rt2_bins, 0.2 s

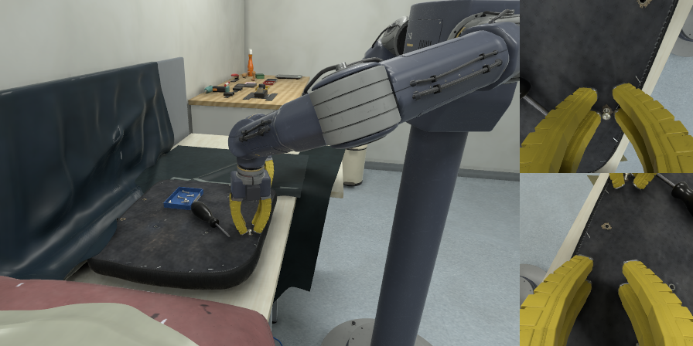R 521 3 95, 1 77 -64, 100 1 2, 31. L 546 191 84, 2 -5 -100, -99 -14 -1, 15. Camera 548 957 563, -3 -92 -39, -100 3 1

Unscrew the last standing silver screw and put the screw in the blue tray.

0 128 128 128 128 128 128 186 123 129 127 128 129 38 223
